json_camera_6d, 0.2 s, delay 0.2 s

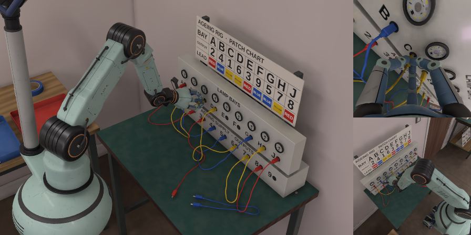R 101 -74 1935, 74 7 67, 67 3 -74, 3, tips 0 -13 145, 2 1 143, -11 7 146. Base. Camera 2090, 0 -78 -63
{"arm": {"position": [0.101, -0.074, 1.935], "rotation": [0.070, -0.997, 0.025, 0.669, 0.028, -0.743], "gripper": 0.003, "thumb": [0.000, -0.013, 0.145], "index": [0.002, 0.001, 0.143], "middle": [-0.011, 0.007, 0.146]}, "base": [0.000, 0.000, 0.000]}

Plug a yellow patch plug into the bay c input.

{"arm": {"position": [0.110, -0.077, 1.940], "rotation": [0.069, -0.997, 0.023, 0.668, 0.029, -0.744], "gripper": 0.000, "thumb": [-0.001, 0.004, 0.135], "index": [-0.004, -0.003, 0.139], "middle": [0.006, -0.011, 0.132]}, "base": [0.000, 0.000, 0.000]}
